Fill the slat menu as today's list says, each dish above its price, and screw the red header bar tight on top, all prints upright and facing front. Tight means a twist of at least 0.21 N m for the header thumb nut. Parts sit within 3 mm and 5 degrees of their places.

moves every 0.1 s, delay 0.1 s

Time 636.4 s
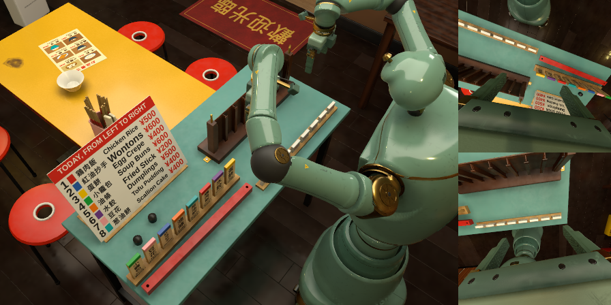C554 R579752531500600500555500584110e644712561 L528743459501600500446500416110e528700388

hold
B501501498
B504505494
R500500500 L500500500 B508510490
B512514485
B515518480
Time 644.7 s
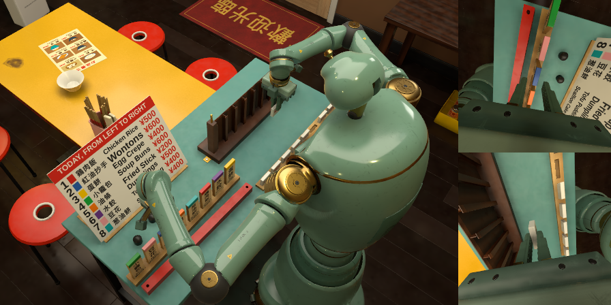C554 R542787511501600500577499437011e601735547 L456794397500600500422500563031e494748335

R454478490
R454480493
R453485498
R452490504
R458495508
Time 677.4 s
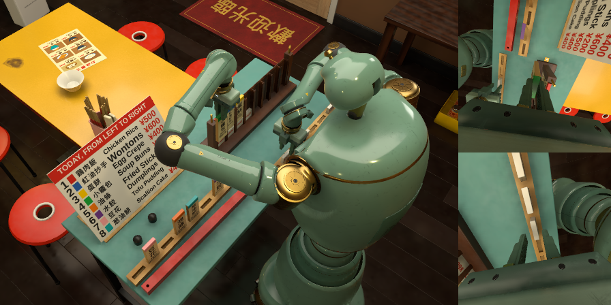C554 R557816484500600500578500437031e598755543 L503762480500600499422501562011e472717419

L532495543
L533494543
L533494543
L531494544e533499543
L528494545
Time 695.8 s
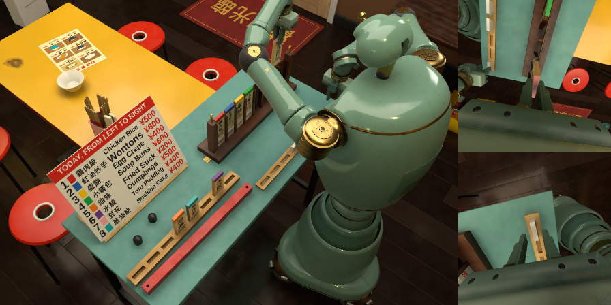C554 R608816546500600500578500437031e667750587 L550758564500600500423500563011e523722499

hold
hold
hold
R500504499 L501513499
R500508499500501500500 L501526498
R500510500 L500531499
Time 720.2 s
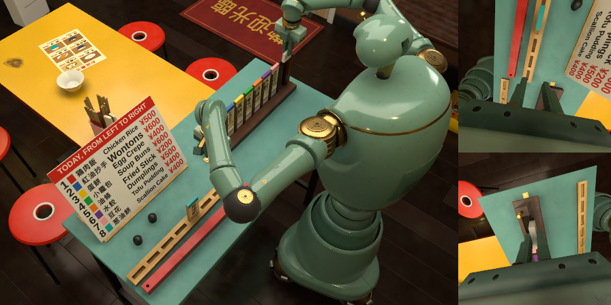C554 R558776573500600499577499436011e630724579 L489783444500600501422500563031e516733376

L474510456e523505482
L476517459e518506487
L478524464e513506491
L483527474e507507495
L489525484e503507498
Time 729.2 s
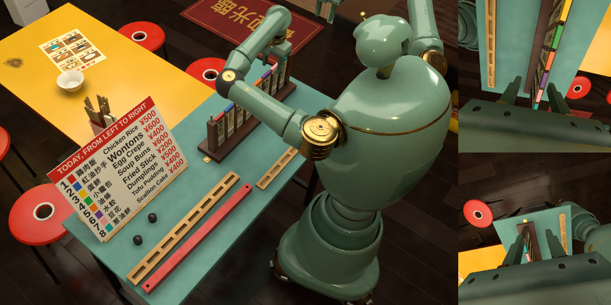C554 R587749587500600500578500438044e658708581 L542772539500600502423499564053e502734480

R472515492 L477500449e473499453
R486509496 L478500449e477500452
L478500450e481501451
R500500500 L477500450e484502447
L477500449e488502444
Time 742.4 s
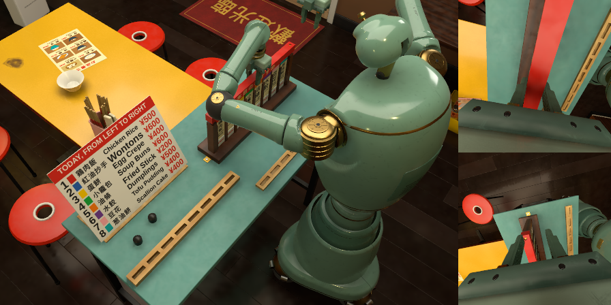C554 R579753585500600500578500438044e651710581 L528784537500600500578500437032e498749473

hold
hold
L501498499
L501489500
L500479498
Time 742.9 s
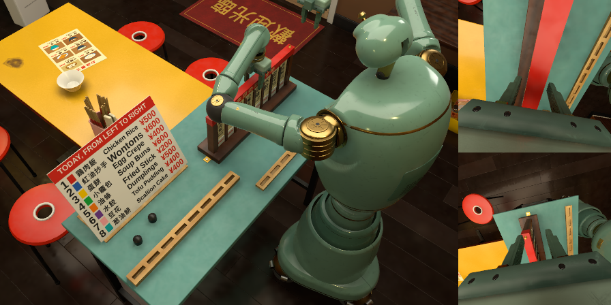C554 R579753585500600500578500438044e651710581 L528784537500600500578500437053e498747474

L499472490
L497469481500500500492
L496469474
L496472471
L496482474500500500500e491480475
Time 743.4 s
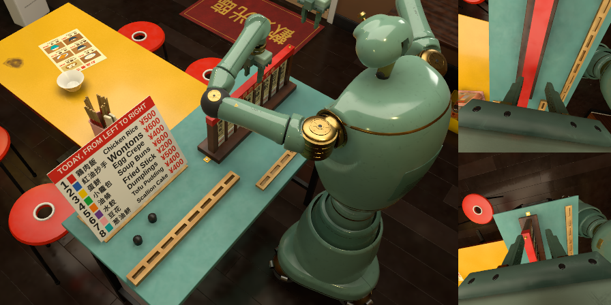C554 R579753585500600500578500438044e651710581 L526768526500600500577500437045e494734465

L497491479
L498497489
L500499497
hold
hold
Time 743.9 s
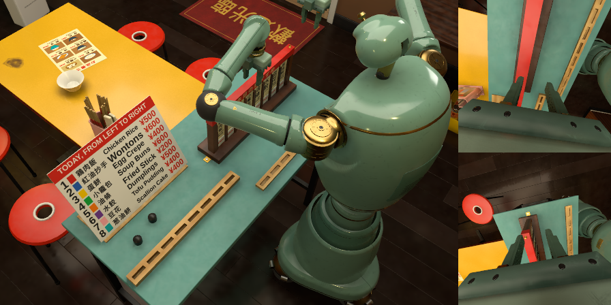C554 R579753585500600500578500438044e651710581 L525766521500600500578500437045e492731460

L500499499
B500503501
B499508502
B498514504
L499500498 B497520506
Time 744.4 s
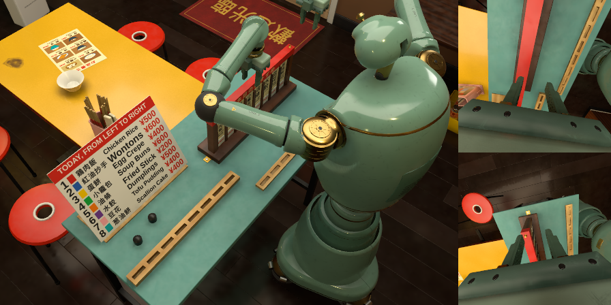C554 R576753582500600500579500438044e648710579 L523766518500600500578500437045e489731456

B497525507
B496530508
B495535510
B495540512
B494544513
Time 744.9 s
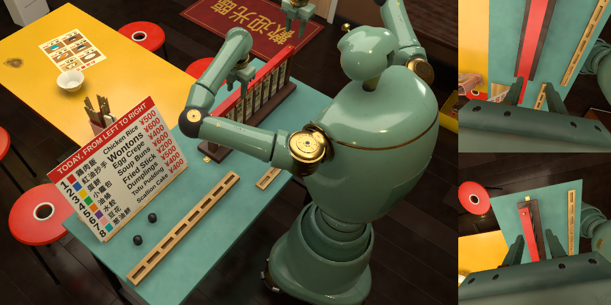C554 R559753568500600500581500441044e631710567 L508766501500600500580500440045e477731439

B493547513
B493551514
B493553515
B493555516
B492557517
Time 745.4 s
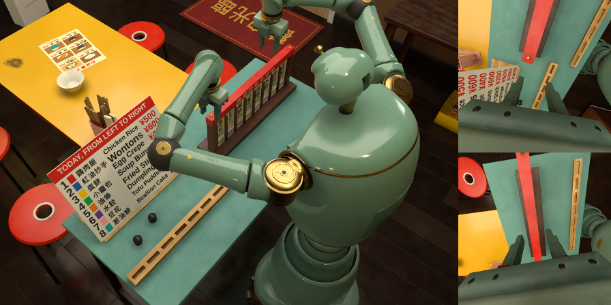C554 R533753543500600500584500446044e604710546 L485766474500600500583500445045e458731409

B492556516
B492558516
B492556516
B492556516
B492555516
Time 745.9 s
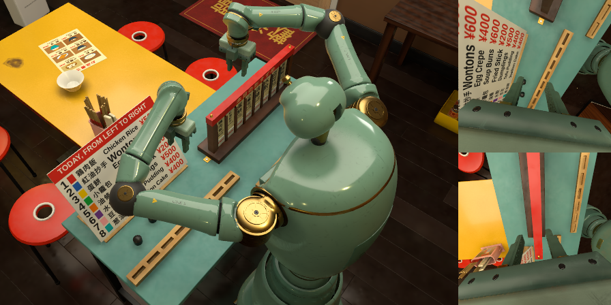C554 R505753513500600500587500451044e576710521 L462766441500600500587500450045e439731376

B493552515
B494549514
B494546513
B494542512
B494538511
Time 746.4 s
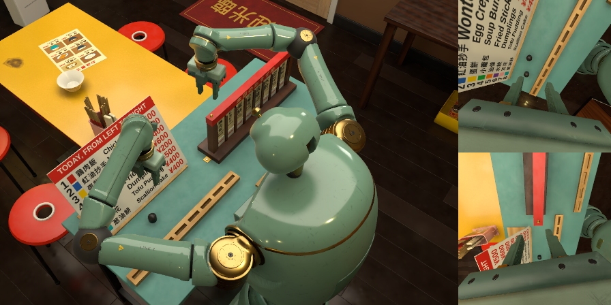C554 R484753487500600500590500456044e554710499 L445766413500600500589500455045e425731346

B495533510
B497528508
B497523506
B498517505
B499512504
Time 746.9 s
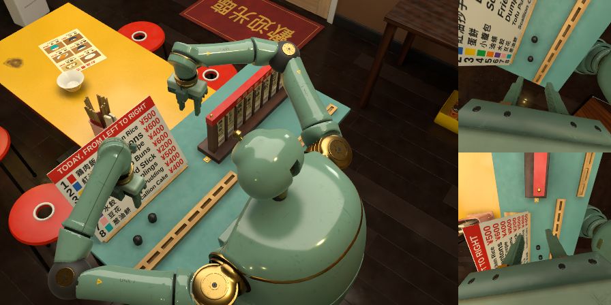C554 R472753473500600500591500459044e543710487 L435766397500600500591500458045e418731330

B499506502
hold
hold
R502498485 L500511501500498500500
R502497467 L497525502500495500500
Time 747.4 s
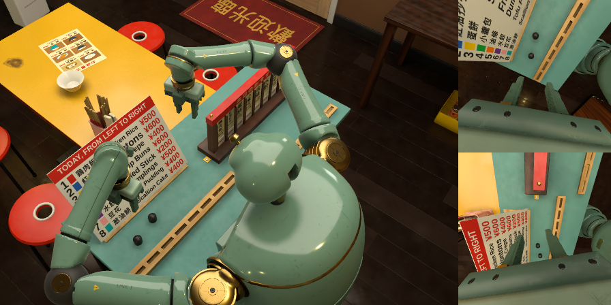C554 R472753469500600500591500459044e541710485 L435768396500600500591500459045e417733328

R502502456 L496536502500493500500
R503507450 L496543503500492500500
R505510448 L496546504500492501500
R505511447499500500500 L496546504501492501500
R504512447 L497546503501492500500
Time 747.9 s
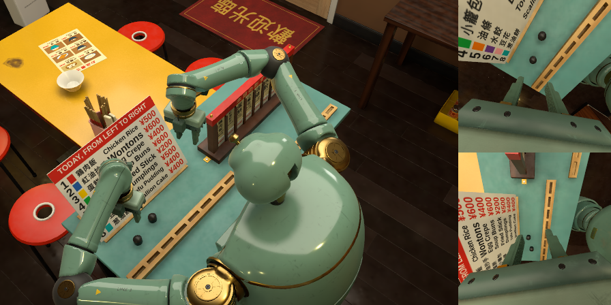C554 R474757442500600501591501459044e533711482 L432792398500600500596500473045e418749328

R504513449 L497546503500492500500
R503515458 L496546503500491501500
R503515469 L497545503501491501500
R502509484 L498537502501493500500
L499528501500494500500
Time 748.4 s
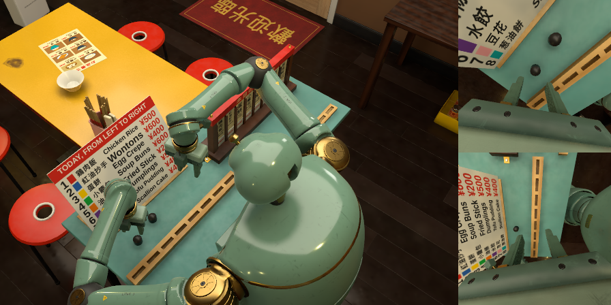C554 R476764423500600501591500459044e523715477 L431816400500600500599500488045e422765328

L500515501
R500499500
hold
hold
hold
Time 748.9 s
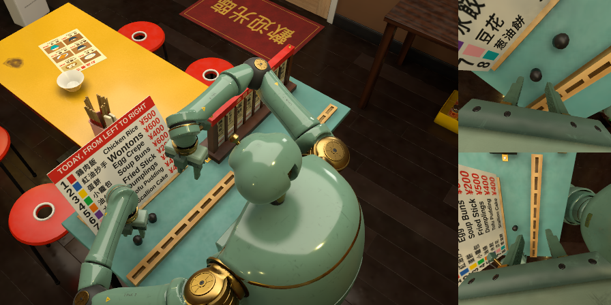C554 R476764423500600500591500459044e523716477 L430820400500600499600500491045e422767328

R501500500
L501506500501502500500
L503518501501506500500
L503525502500506500500
L501526501
L500520500500501501500
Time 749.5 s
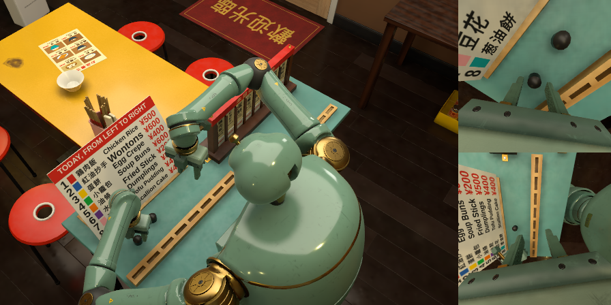C554 R476764423500600500591500459044e523716477 L431830401500600500599500485045e425773328

L501509499
hold
hold
L500499500500500500460
L500499500500500500460
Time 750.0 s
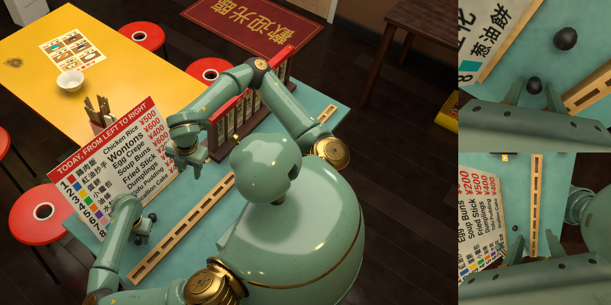C554 R476764423500600500591500459044e523716477 L431832401500600500599500484033e426775328

L501499500500500500467
hold
R504496504 L500494500
R510491511 L500484500
R518491520 L502471500
R525496529 L505458501500499500500
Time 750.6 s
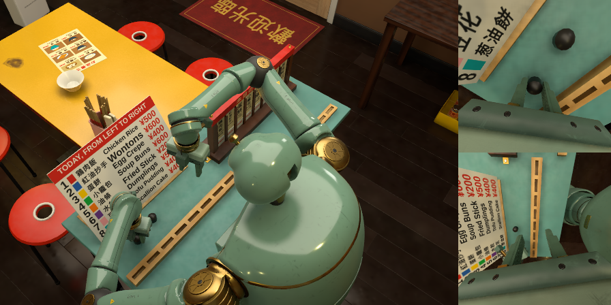C554 R478762426500600500591500459044e529714480 L431827401500600500599500484029e424771328

R525502529 L507451501
R519508522 L510448501500498499500
R511508513 L513448501
L514448502499498500500
R501500500 L516448502499498500500
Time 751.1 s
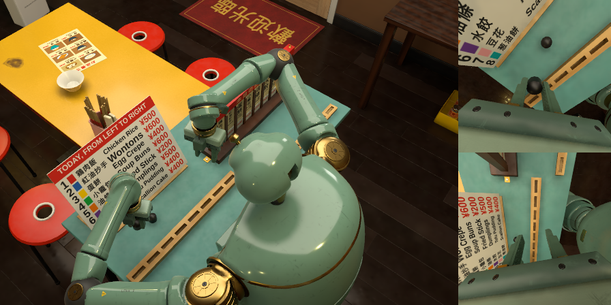C554 R488764438500600500591500459044e541716488 L436800401500600501599500487029e419752332

L517449502
L518448502500498499500
L518448502
L518454502500498500500
L516464502
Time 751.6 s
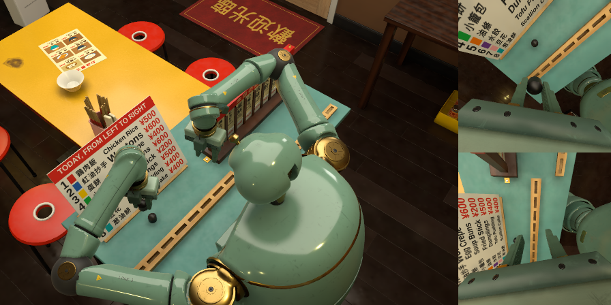C554 R488764438500600500591500459044e540716487 L445772403500600500600501490029e419730337

L511477501
L504490500
hold
hold
L501499500
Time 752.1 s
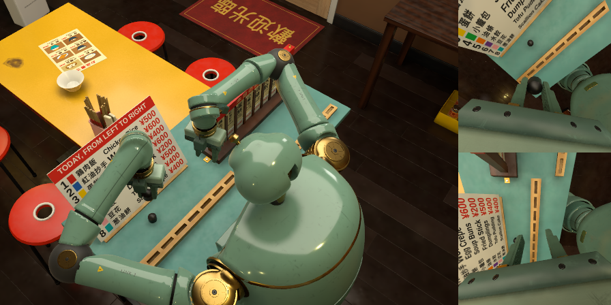C554 R488764438500600500591500459044e540716487 L449764403500600500600500491029e420724338

L501495493
R501500500 L500488481
L499484466
L499486454
L499492453
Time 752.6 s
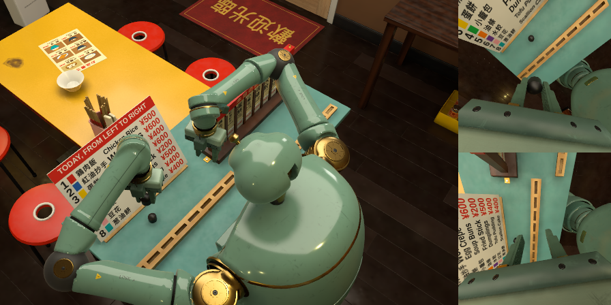C554 R488765438500600500591500459044e541716488 L449759392499600501600501491029e419721325

L499500462499500499500
L499503476
L500502490
hold
hold
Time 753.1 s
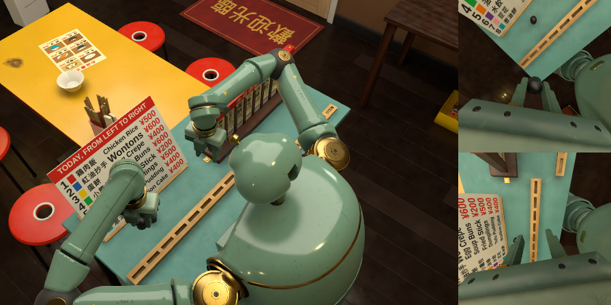C554 R488765438500600500591500459044e541716488 L448759378500600500600500491029e420722314

hold
L500500499
R498501499
R489508495500501500500
R478516491500502500500
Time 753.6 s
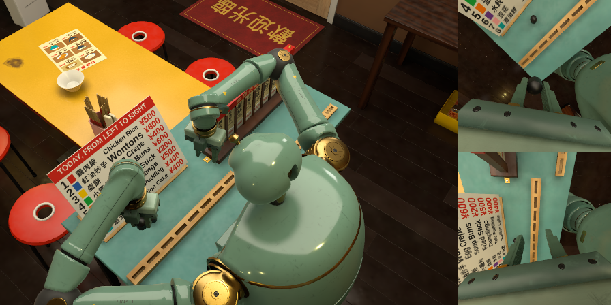C554 R487765438500600500591500459044e538717487 L448759378500600500600500491029e420722314

R471527488500503500500
R467534486500503500500e467524487
R465538486500503501500
R465539486500503501500
R466539486500504501500
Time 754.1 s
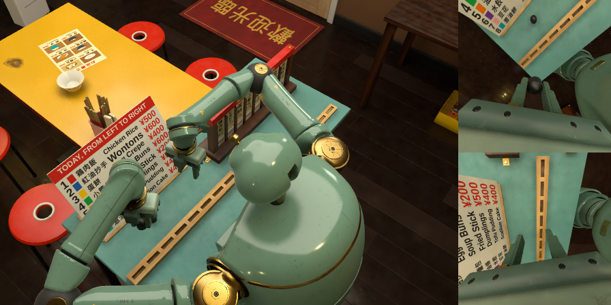C554 R470782431501600500589499454044e521729478 L448759378500600500600500491029e420722314

R466539486500504501500
R466539486500503501500
R466539486501503502500
R467540486501504502500
R468539487500504501500
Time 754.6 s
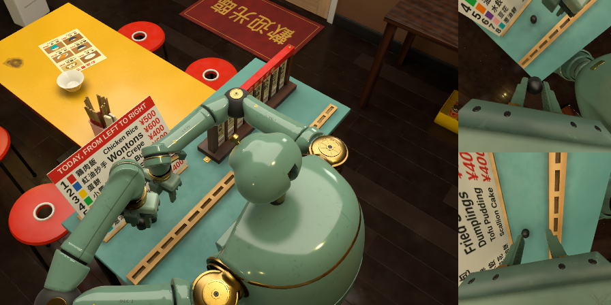C554 R451804423501600500585499448044e507742464 L448759378500600500600500491029e420722314

R474534490500503501500
R482527493500502502500
R491516496
hold
hold
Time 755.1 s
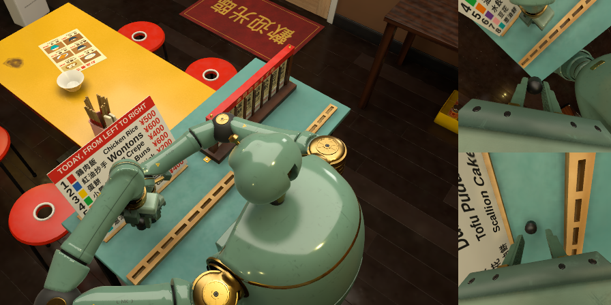C554 R440819418500600500583500444044e502750454 L448759378500600500600500491029e420722314

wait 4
R500499500
hold
hold
R500501500500506500500
R499503501500512500500
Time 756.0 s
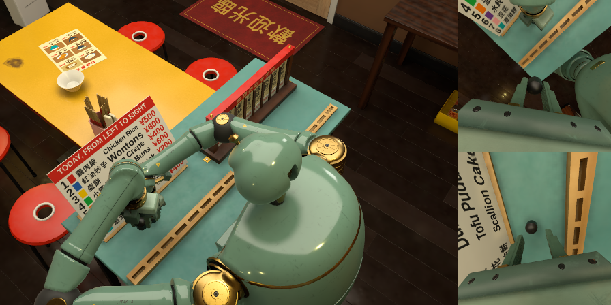C554 R440818418500600500582500443044e502750454 L448759378500600500600500491029e420722314

R499504503500516500500
R499505503500517500500
R499509503500517500500
R499514502500514500500
R500521501500508500500
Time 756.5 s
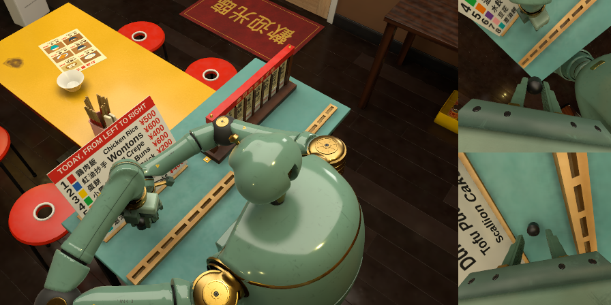C554 R439823420500600500561500421044e502754453 L448759378500600500600500491029e420722314

R501525500
R500516500
R500505500
hold
R501499500501500500460
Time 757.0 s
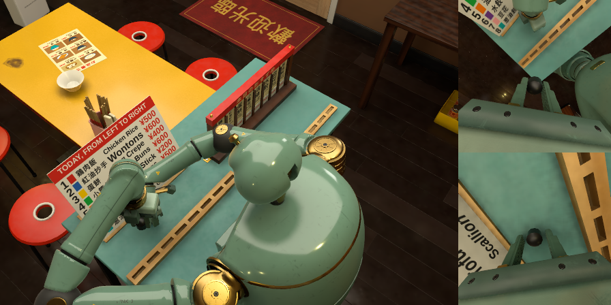C554 R439831420500600500557500418044e502759452 L448759378500600500600500491029e420722314

R500499500500500500460
R500499499500500500460
R501499499500500500490
R501498500500500500490
R500489500500500500490
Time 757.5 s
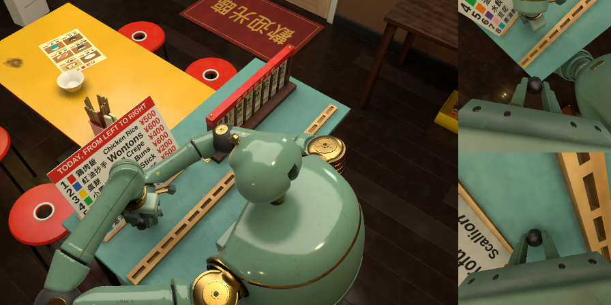C554 R439831420500600500557500418029e502758451 L448759378500600500600500491029e420722314

R501478500e502491507
R509467505500499500500
R518460510500498500500
R529462516500498500500
R538468521500497499500
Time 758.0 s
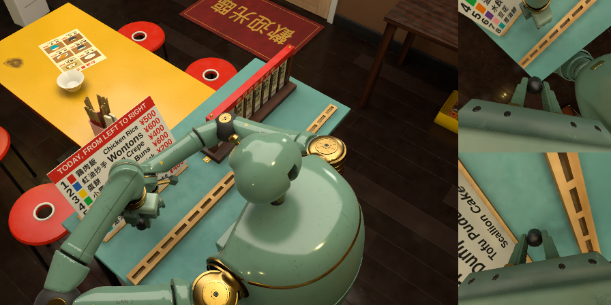C554 R444815423499600500559501419029e507749464 L448759378500600500600500491029e420722314

R543475523499497499500
R545479524499497498500
R546481525500497498500
R547483525500497499500
R548484525500497499500
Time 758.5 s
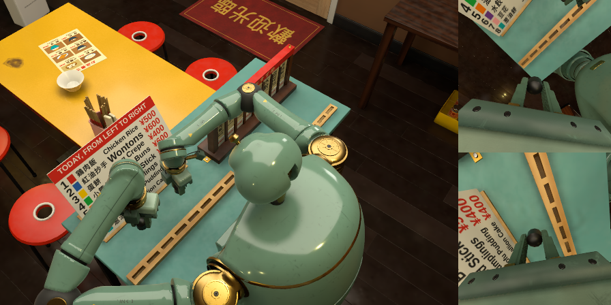C554 R468802437499600500564501423029e527740484 L448759378500600500600500491029e420722314

R547484525500497498500
R546484526500497498500
R546483527500497499500e552492518
R545483528500497499500
R544484530500496499500
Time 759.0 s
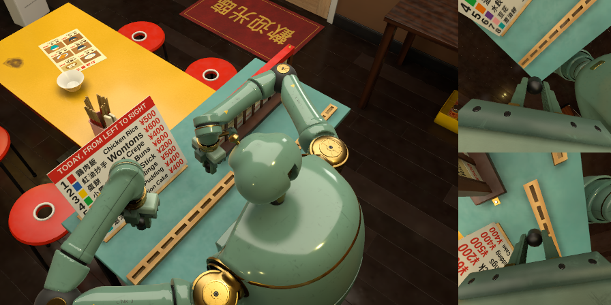C554 R493793452499600500568501427029e555734495 L448759378500600500600500491029e420722314

R541483533500497499500
R539482537500497499500
R535483539500497499500
R533483541500497499500
R530483543500497499500
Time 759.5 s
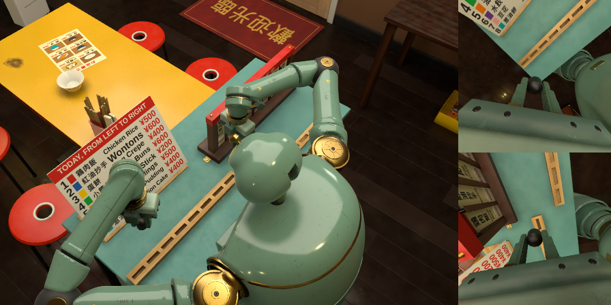C554 R514784472499600500573501432029e586731495 L448759378500600500600500491029e420722314

R527483545500497499500
R525484547501497499500
R523484548501497499500
R523483548501497499500
R523483548501497499500
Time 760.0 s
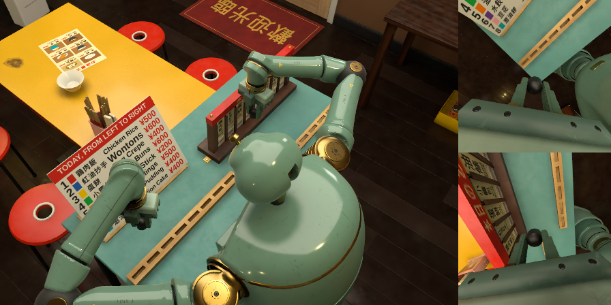C554 R528774497499600499577500436029e600731491 L448759378500600500600500491029e420722314

R523484548501496499500
R523484549500496499500
R523485549500497499500
R522486548501497499500
R519491541501497499500
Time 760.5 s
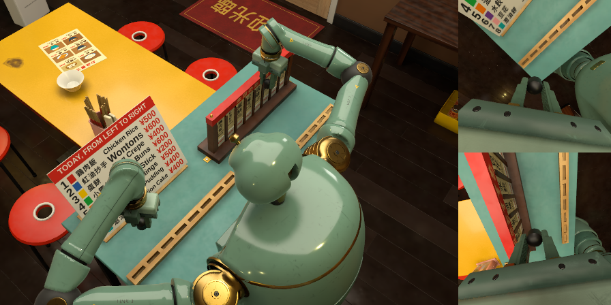C554 R539766524499600499581500442029e601730491 L448759378500600500600500491029e420722314

R515497531501498499500
R509500517
hold
hold
hold
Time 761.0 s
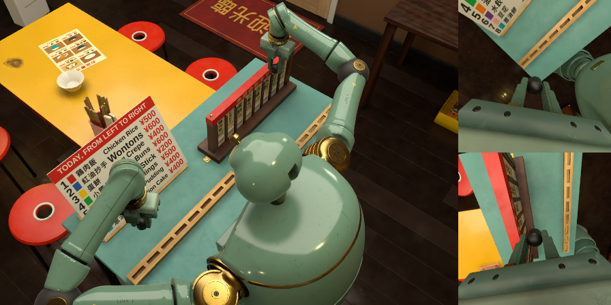C554 R544764535500600500583500444029e599729491 L448759378500600500600500491029e420722314

B500498500
B500492500
B500483500
R502500502 B500474501
B500467501
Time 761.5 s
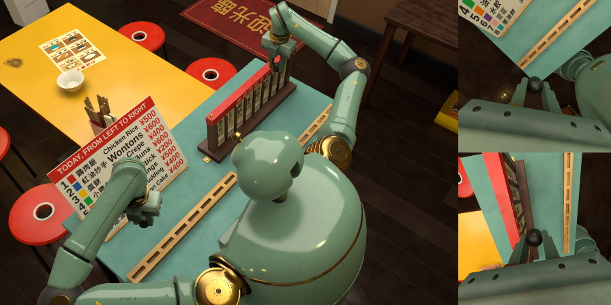C554 R547764539500600500583500444029e603729497 L451759382500600500600500491029e424722319

B500460500
B500454501
L502499501 B500452501
B500449500
B499449501
